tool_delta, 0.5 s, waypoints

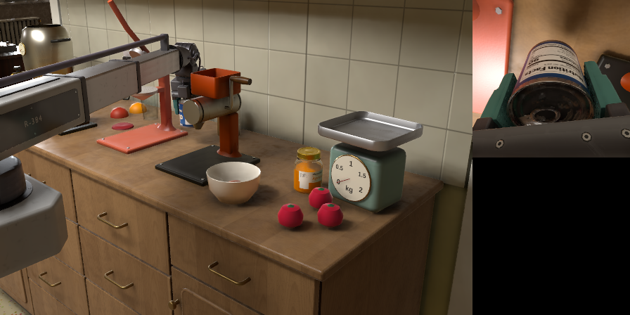R -153 439 1607, 3 99 10, 96 0 -28, 67. Camera 554, 0 35 94, 100 1 0

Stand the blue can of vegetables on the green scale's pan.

R513500373500500500490
